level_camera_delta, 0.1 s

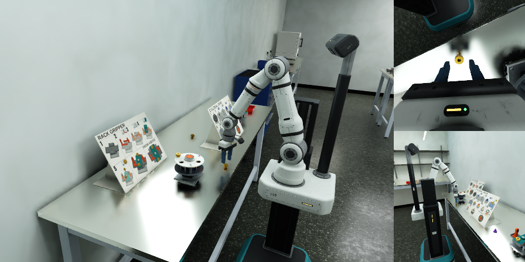R 196 713 1400, 0 100 1, -66 0 -75, 46. Base. Camera 763, 1 36 93, 100 -4 0

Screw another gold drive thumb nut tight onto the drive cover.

R498525502500500500499 B500500500
